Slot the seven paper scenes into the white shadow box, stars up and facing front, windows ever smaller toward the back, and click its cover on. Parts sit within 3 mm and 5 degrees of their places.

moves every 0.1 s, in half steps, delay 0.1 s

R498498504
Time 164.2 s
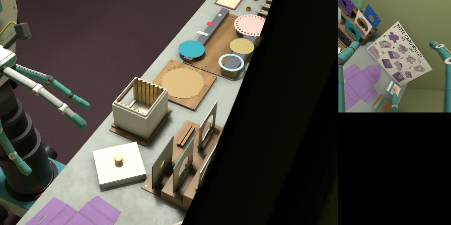C548 R453646371569562463477471407175t500404700i583548700m417548700e354621328

R498492504
R498480504e500510494
R497464505499500499500e507504493
R497452505e513496494
R497440505e510484496
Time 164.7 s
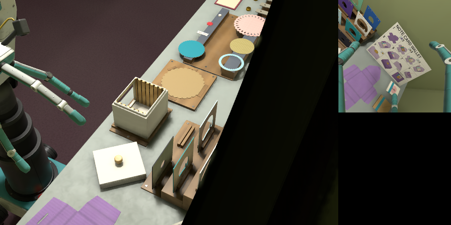C548 R453643371569562464477472407175t500404700i583548700m417548700e356621328

R498438504e507478499
R500446503e501476499
R500448503e497474500
R500452503e494472500
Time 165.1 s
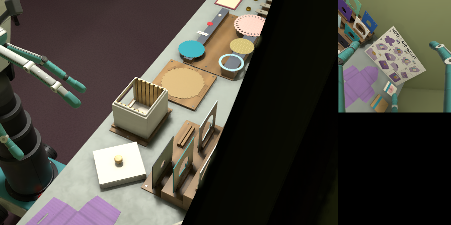C548 R453633371569562463477471407175t500404700i583548700m417548700e359617328

R500448503e494470500
R501448504e494468500
R501446504e497468500
R501446504e497468500
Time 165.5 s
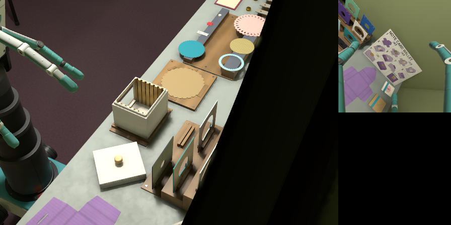C548 R453624371569562463477471407175t500404700i583548700m417548700e360610328

R500448503e497472500
R500454503e499476499
R500460503e496480498
R500472503e496488498
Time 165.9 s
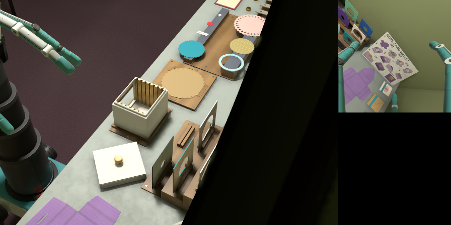C548 R453615371569562463477471407175t500404700i583548700m417548700e362604328

Re496502498
R500494503500500500500
hold
hold
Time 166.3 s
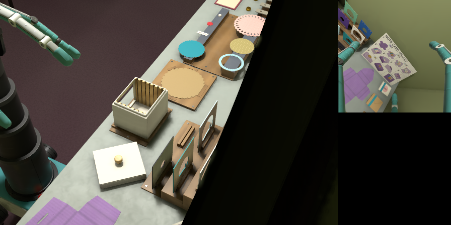C548 R453612371569562463477471407175t500404700i583548700m417548700e364603328

hold
B503499501
R500498506 B513496505
B527492510
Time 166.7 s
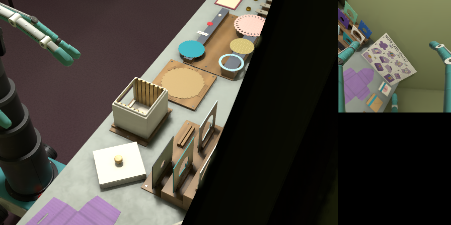C548 R453612371569562463477471407175t500404700i583548700m417548700e364603327

B537489514
B537489514
B528492510
B513497505
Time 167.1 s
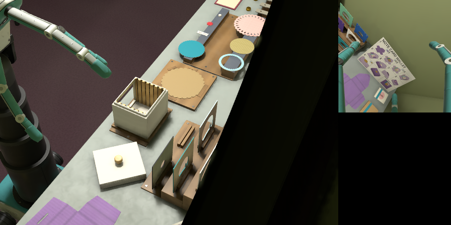C548 R468613364570562466480471406175t500404700i583548700m417548700e379603318

hold
hold
hold
hold
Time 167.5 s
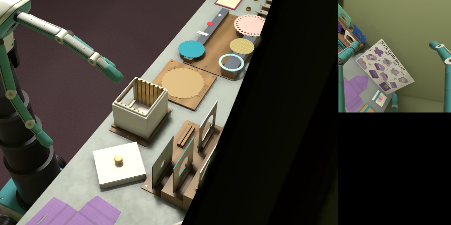C548 R470612363571562467481471406175t500404700i583548700m417548700e385602316

hold
hold
hold
hold
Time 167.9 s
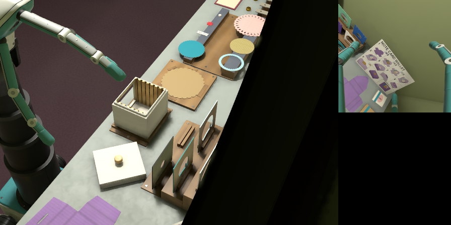C548 R471612363571562466481471406175t500404700i583548700m417548700e384603316

hold
hold
R513514513501492502500t500503500i497499500m503499500
R530530522503484503500t500509500i492496500m508496500
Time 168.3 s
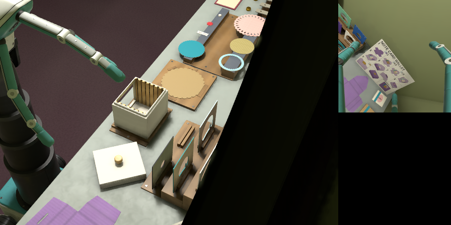C548 R471612363571562467481471406175t500404700i583548700m417548700e384603316

R548548528504476505500t500512500i490494500m510494500
R558556533505470506500t500511500i491494500m509494500
R561562538505468506500t500511500i491494500m509494500
R563562539507470505500t500511500i490495500m510494500
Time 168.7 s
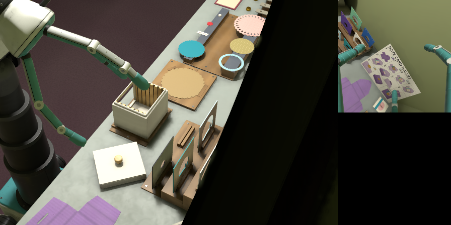C548 R479621368573565479496473404152t500418700i571541700m429541700e384608315

R563562539507468505500t500511500i490495500m510495500
R564562538507466505500t500511500i490495500m510495500
R563562536505464506500t500511500i491494500m510495500
R565562535507464505500t500511500i491494500m509494500
